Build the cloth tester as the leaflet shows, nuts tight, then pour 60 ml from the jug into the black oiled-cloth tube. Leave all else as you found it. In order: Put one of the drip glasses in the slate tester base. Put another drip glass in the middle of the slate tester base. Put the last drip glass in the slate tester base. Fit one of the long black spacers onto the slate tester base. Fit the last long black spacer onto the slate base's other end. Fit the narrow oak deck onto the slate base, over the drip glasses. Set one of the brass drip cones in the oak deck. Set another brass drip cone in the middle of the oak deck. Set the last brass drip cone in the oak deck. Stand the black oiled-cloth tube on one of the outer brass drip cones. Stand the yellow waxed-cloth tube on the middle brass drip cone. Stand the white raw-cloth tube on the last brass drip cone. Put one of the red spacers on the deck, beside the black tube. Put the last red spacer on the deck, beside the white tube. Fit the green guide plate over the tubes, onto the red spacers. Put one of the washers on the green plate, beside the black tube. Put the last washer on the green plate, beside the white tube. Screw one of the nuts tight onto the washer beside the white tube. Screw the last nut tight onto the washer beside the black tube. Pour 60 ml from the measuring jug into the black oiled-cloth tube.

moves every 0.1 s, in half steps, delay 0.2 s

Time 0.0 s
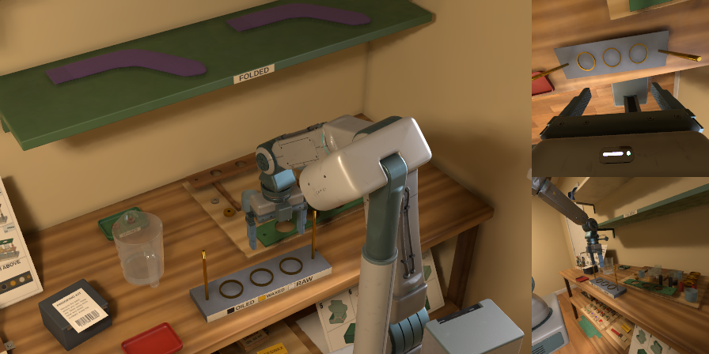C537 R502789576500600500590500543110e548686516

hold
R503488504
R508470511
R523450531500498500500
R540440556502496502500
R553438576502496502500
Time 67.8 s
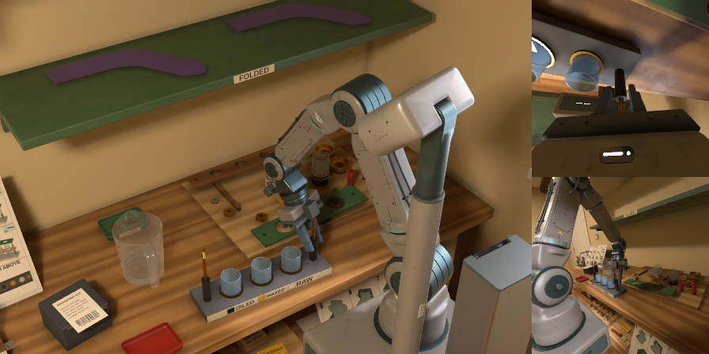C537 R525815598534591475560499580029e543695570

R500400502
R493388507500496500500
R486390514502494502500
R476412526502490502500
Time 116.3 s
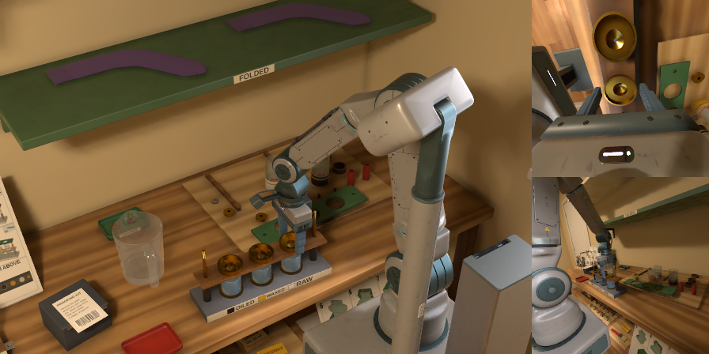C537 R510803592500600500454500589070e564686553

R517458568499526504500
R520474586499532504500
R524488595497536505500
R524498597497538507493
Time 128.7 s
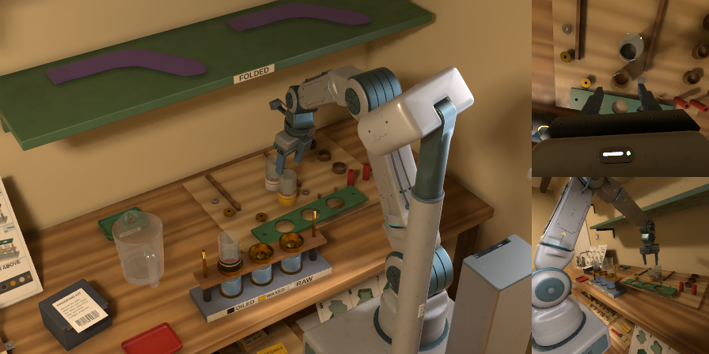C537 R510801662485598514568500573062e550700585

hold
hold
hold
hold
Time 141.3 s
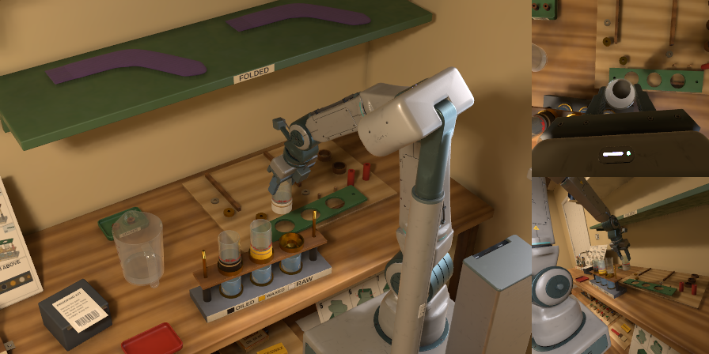C537 R505785616474591532577499564049e573685544

R507496418
R504502440
R502506463
R501506484
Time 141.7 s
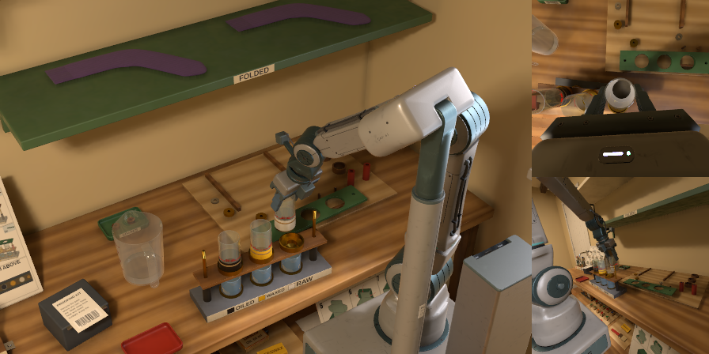C537 R506783600474591532577499564049e581685537

hold
hold
hold
hold
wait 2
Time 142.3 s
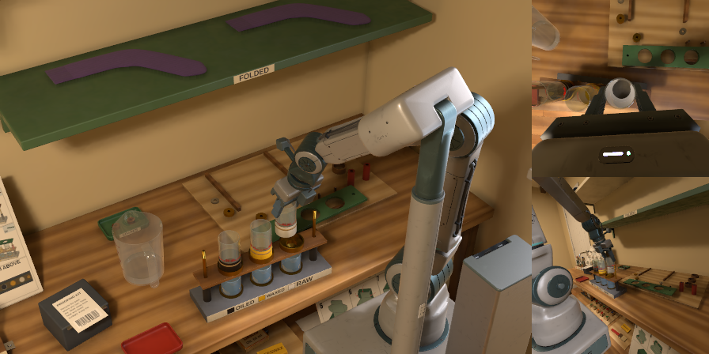C537 R507784597474591532577500564049e583685535

R506502489
R515504479
R520506474
R517508479498500500500
R510516488
R503520495
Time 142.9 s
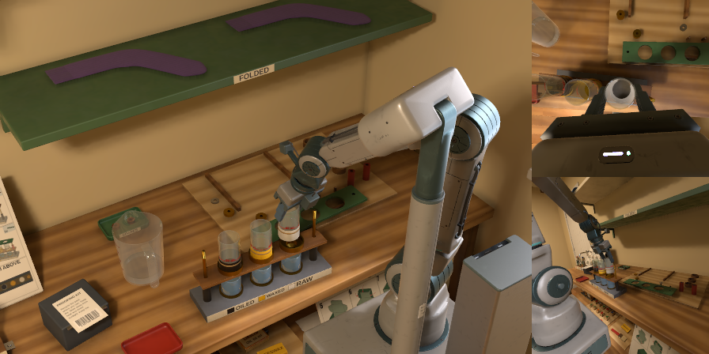C537 R509785594474591532577500564049e586686533

R500522500
R500520500
R500512500
hold
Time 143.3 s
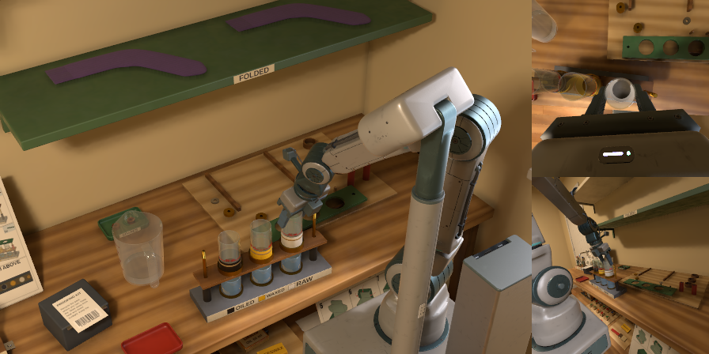C537 R510789592474591531577500564049e585686533

hold
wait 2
R500500500500500500510
hold
hold
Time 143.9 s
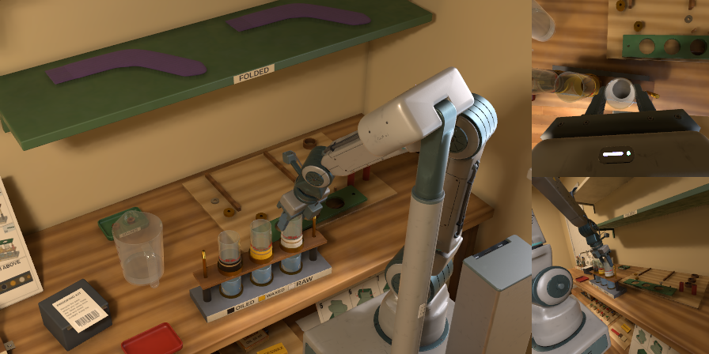C537 R510790592474591531577500564049e584685534

hold
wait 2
R500480500
R502458500
R508436501
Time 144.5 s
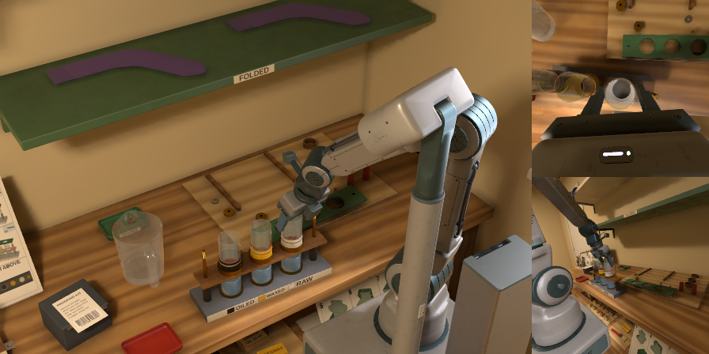C537 R510790592474591531577500564059e584685534

R520430501498502498500
R550442508495502497500
R578466517493500495500
R593492537491500493500
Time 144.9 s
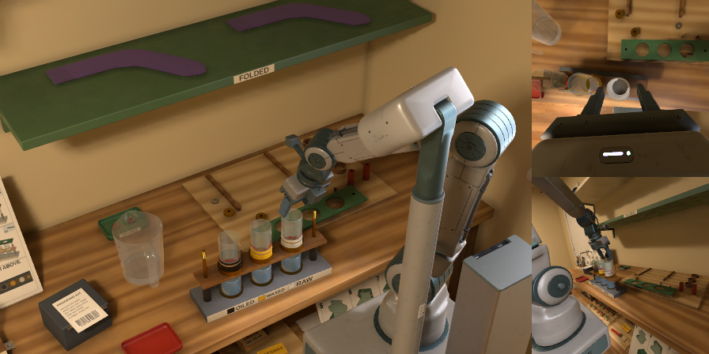C537 R513778592475592531577500563059e591687529

R591510558490500491473e514502510
R576524579490502489500e483490533
R564532591490502489500
R551536599492502489500
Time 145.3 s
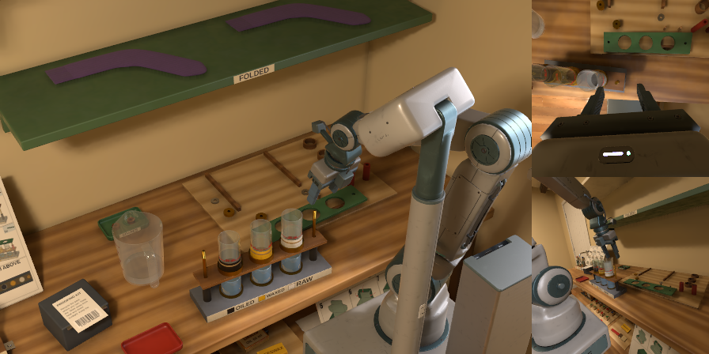C537 R532777603479595524577501564032e598688528

R540538603492500491500
R532540606492500491500
R528540607490500491500
R524540608492502491500
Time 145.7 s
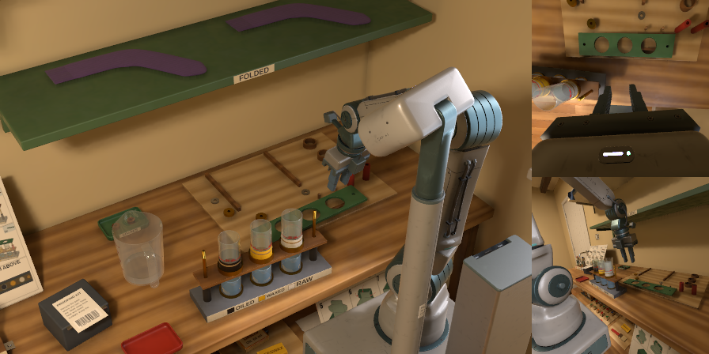C537 R540784620484597518577501563032e587686538

R522540608492502491500
R522540606492500491500
R522542606490500491500
R522540606491500493500
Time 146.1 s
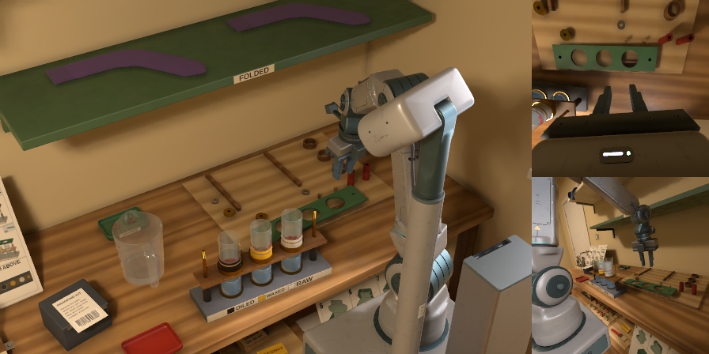C537 R544791642490599512578500563032e563687557

R522540606491502493500
R525544601493502493500
R528548597493500493500
R528552583493500493500
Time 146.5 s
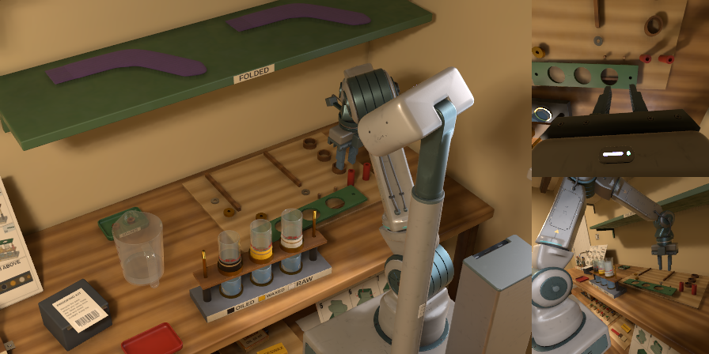C537 R549801665496600504578501562032e547701585

R525552565495500495500
R516546538497500496500
R509532519
R503518506
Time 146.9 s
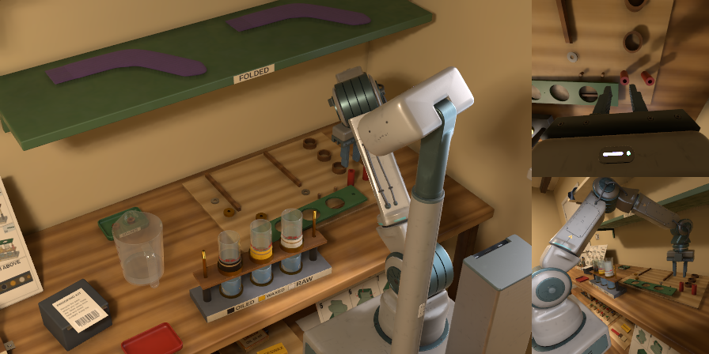C537 R554811679500600500578500562032e546713601

hold
hold
hold
hold
